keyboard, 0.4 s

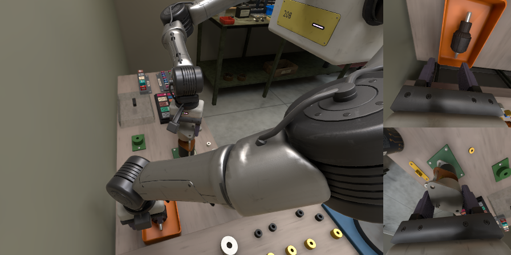R -6 421 438, 0 100 0, -99 0 16, 59. L -100 489 183, 0 100 0, 97 0 23, 50. Base. Camera 591, 2 69 73, 100 -3 0

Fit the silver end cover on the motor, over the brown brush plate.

R> f9 s1 x10
